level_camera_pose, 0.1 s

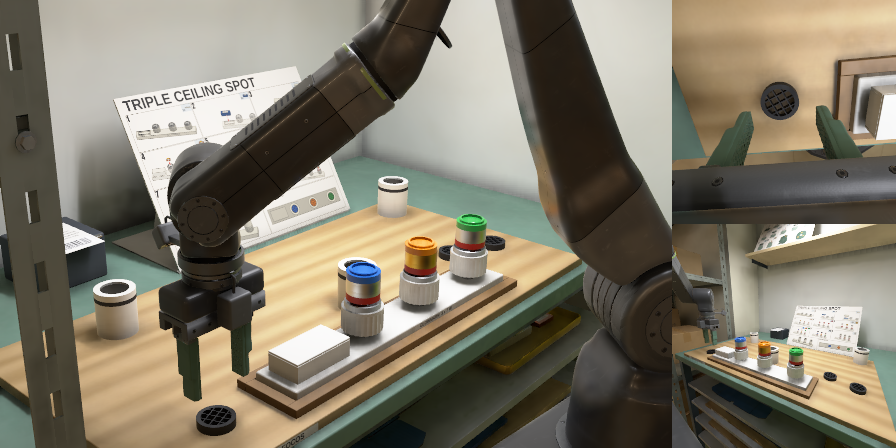R -125 497 819, 1 100 0, 67 -1 75, 59. Base. Camera 574, 1 36 93, 100 -1 0
R469624455501600500567499575059 B500500500

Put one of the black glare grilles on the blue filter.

R468628454500600500567500575059
